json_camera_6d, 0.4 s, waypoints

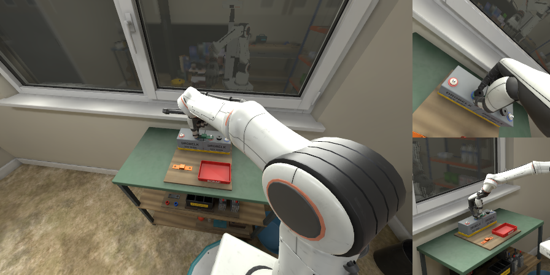R -53 -27 760, 0 73 68, 13 -68 72, 9, tips 22 45 177, 22 88 178, 9 62 96, -14 58 85, -30 58 77. Camera 644, 0 -73 -69
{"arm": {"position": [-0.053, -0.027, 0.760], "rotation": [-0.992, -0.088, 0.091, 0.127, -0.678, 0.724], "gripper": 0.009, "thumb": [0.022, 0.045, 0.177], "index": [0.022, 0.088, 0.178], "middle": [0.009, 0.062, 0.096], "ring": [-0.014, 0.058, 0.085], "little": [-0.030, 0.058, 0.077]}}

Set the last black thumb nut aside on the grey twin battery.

{"arm": {"position": [-0.053, -0.030, 0.758], "rotation": [-0.992, -0.087, 0.091, 0.126, -0.678, 0.724], "gripper": 0.000, "thumb": [0.022, 0.060, 0.173], "index": [0.024, 0.073, 0.173], "middle": [0.009, 0.062, 0.090], "ring": [-0.014, 0.059, 0.080], "little": [-0.031, 0.059, 0.073]}}
